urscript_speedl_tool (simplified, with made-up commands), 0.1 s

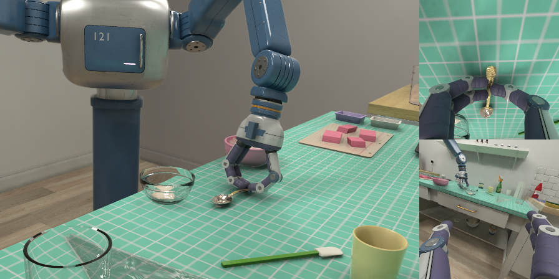R -504 278 731, 96 6 -27, -25 -27 -93, 126, tips 0 -75 146, 12 74 147, -12 74 147. L 94 320 796, -16 97 -21, 79 0 -62, 2, tips 0 10 130, 12 -9 130, -12 -8 131. Camera 325, 2 27 96, 100 -7 0

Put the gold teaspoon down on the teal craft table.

right: speedl(in_tool([0.000, 0.000, 0.000, 0.00, 0.00, 0.00]), a=5)
right: rq_move(0)
right: set_thumb([0.000, 0.000, 0.000])
right: set_index([0.000, 0.000, 0.000])
right: set_middle([0.000, 0.000, 0.000])
left: speedl(in_tool([0.000, 0.000, 0.000, 0.00, 0.00, 0.00]), a=5)
left: rq_move(238)
left: set_thumb([0.000, 0.021, 0.000])
left: set_index([0.000, -0.020, 0.000])
left: set_middle([0.000, -0.020, 0.000])
